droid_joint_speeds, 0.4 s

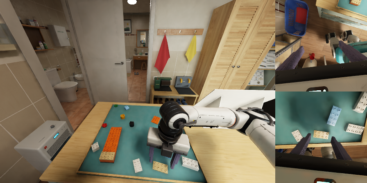R joints 67 53 -67 137 -97 103 115, 307 -190 62, 0 0 -100, -57 -82 0, 74. L joints 12 121 34 125 -37 103 -132, 232 293 324, 0 0 -100, 0 -100 0, 128. Torso joints 364. Base. Head -20 29. Camera 156 -30 500, 83 -29 -48, -34 -94 0

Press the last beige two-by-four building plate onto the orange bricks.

[-0.20, 0.03, -0.15, -0.03, -0.31, -0.15, -0.07, 0.42, 0.00, 0.00, 0.00, 0.00, 0.00, 0.00, 0.00, 0.00, 0.000, 0.000, 0.000, 0.000, 0.00, 0.00]
